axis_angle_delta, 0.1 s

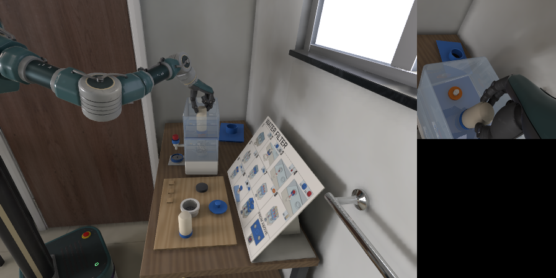R 667 -295 264, 0 0 -100, 100 -6 0, 34, tips 14 23 124, 24 71 125, 7 72 125, -10 40 63, -21 40 56. Base. Camera 138 -1043 628, 53 70 -49, 80 -60 0

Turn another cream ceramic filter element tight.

position: 0.1 0.0 0.0; rotation: -0.02 0.01 -1.00 27.0; gripper: 1.9; thumb: 0.3 1.1 -0.2; index: -0.1 -0.7 -0.1; middle: 0.0 -0.7 -0.2; ring: 0.0 0.0 -0.2; little: 0.1 0.0 -0.1
base: 0.0 0.0 0.0
